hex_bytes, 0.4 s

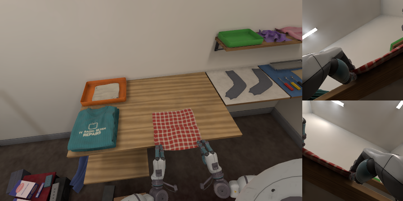R 242 867 480, -26 9 96, -3 -100 8, 0, tips 20 48 154, 30 62 155, 6 60 153. L -7 868 460, -2 9 100, 0 100 -9, 0, tips 22 -46 154, 31 -63 155, 8 -60 155. Base. Camera 1660, -5 71 71, 100 6 0

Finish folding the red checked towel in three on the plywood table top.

8008177FE8288007FEFF48008008008008008008008008008017EB7FD7C1800805FFD800800800800800800800800800800800800
